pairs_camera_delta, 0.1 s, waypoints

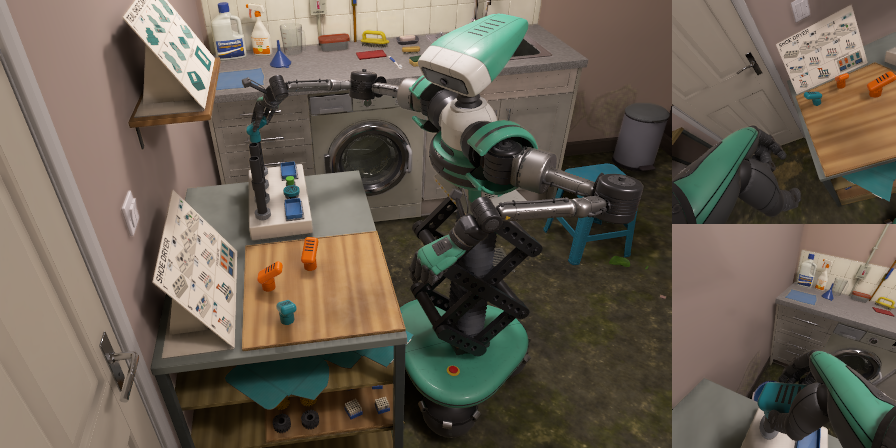R -290 -355 1984, -39 78 48, -13 -57 81, 40, tips 15 19 124, 21 74 125, 4 74 125, -13 69 122, -28 71 109. L 219 125 1329, -1 68 73, 95 -21 21, 29, tips 15 -16 125, 15 -77 126, 7 -44 74, -10 -41 66, -21 -39 59. Base. Camera 1118, -6 -81 -58

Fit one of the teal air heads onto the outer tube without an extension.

R: position x=+0 y=+2 z=+1 rotation rx=-0.2 ry=+0.1 rz=-0.1 grip=-17 thumb thumb_x=+4 thumb_y=+40 thumb_z=-15 index index_x=+0 index_y=-22 index_z=-6 middle middle_x=+0 middle_y=-12 middle_z=-4 ring ring_x=+0 ring_y=-1 ring_z=+0 little little_x=+0 little_y=+1 little_z=+0 | L: position x=-1 y=+0 z=-1 grip=+1 thumb thumb_x=-1 thumb_y=+1 thumb_z=+0 middle middle_x=+0 middle_y=+0 middle_z=+0 ring ring_x=+0 ring_y=+0 ring_z=+0 little little_x=+0 little_y=+0 little_z=-1 | base forward=+0 left=+0 turn_left=+0.0
